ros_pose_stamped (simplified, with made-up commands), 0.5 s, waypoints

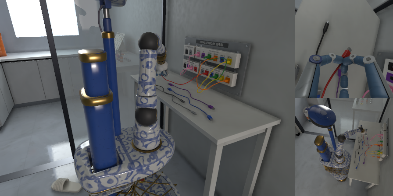R 383 441 71, 33 51 -79, 94 -16 29, 1, tips 0 -11 133, 4 3 130, -9 6 132. Base. Camera -255 -726 443, 37 84 -39, 91 -41 -1
pose: {position: {x: 0.3829, y: 0.4413, z: 0.0712}, orientation: {x: -0.695, y: -0.643, z: -0.312, w: 0.076}}
gripper: {position: 0.0014}
thumb: {thumb_x: 0.0000, thumb_y: -0.0106, thumb_z: 0.1325}
index: {index_x: 0.0042, index_y: 0.0025, index_z: 0.1303}
middle: {middle_x: -0.0087, middle_y: 0.0061, middle_z: 0.1323}
base: {forward: 0.0000, left: 0.0000, turn_left: 0.000}

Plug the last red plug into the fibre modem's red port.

pose: {position: {x: 0.4187, y: 0.3423, z: 0.1138}, orientation: {x: -0.845, y: -0.409, z: -0.345, w: -0.009}}
gripper: {position: 0.0000}
thumb: {thumb_x: 0.0000, thumb_y: -0.0016, thumb_z: 0.1269}
index: {index_x: -0.0049, index_y: -0.0027, index_z: 0.1237}
middle: {middle_x: 0.0023, middle_y: -0.0009, middle_z: 0.1244}
